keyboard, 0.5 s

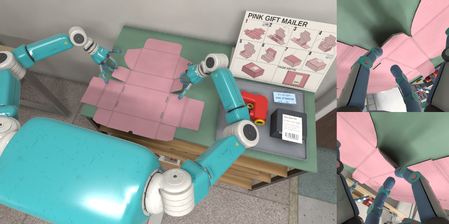R 52 831 567, -56 82 16, -26 1 -97, 126, tips 0 -94 110, 13 0 126, 0 92 111, -4 0 121. L -276 834 654, 54 83 -13, 24 -1 97, 126, tips 0 95 109, 31 0 130, 0 -92 111, -4 0 121. Base. Camera 1723, -2 90 44, 100 2 0

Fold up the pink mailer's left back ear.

R> a54 r14 w13 L> d54 r14 s13 thumb 0 -1 1
